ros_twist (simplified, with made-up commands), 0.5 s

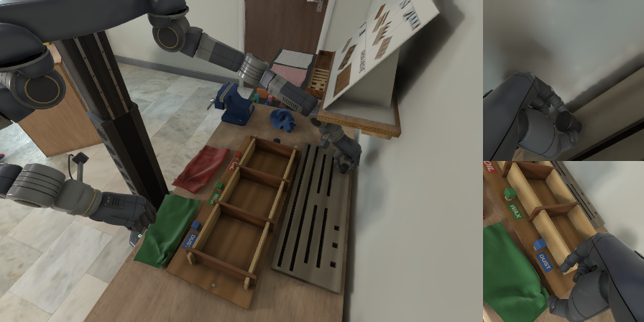R 393 -233 162, 4 4 -100, 67 74 5, 22, tips 15 21 124, 15 73 126, 6 43 74, -10 41 66, -22 39 59. L 726 396 52, 12 4 -99, -95 -29 -13, 13, tips 15 -27 124, 15 -66 125, 6 -45 63, -10 -43 56, -22 -41 51. Base. Camera 774 -312 720, -41 54 -74, 79 62 1

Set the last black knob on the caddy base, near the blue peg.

right_twist: {linear: {x: 0.000, y: 0.000, z: 0.000}, angular: {x: 0.00, y: 0.00, z: 0.00}}
right_gripper: {position: 0.023}
right_thumb: {thumb_x: 0.000, thumb_y: 0.000, thumb_z: 0.000}
right_index: {index_x: 0.000, index_y: 0.000, index_z: 0.000}
right_middle: {middle_x: 0.000, middle_y: 0.000, middle_z: 0.000}
right_ring: {ring_x: 0.000, ring_y: 0.000, ring_z: 0.000}
right_little: {little_x: 0.000, little_y: 0.000, little_z: 0.000}
left_twist: {linear: {x: -0.001, y: -0.001, z: 0.011}, angular: {x: 0.00, y: 0.00, z: 0.00}}
left_gripper: {position: 0.000}
left_thumb: {thumb_x: 0.000, thumb_y: 0.000, thumb_z: 0.000}
left_index: {index_x: 0.000, index_y: 0.000, index_z: 0.000}
left_middle: {middle_x: 0.000, middle_y: 0.000, middle_z: 0.000}
left_ring: {ring_x: 0.000, ring_y: 0.000, ring_z: 0.000}
left_little: {little_x: 0.000, little_y: 0.000, little_z: 0.000}
cmd_vel: {linear: {x: 0.000, y: 0.000}, angular: {z: 0.000}}
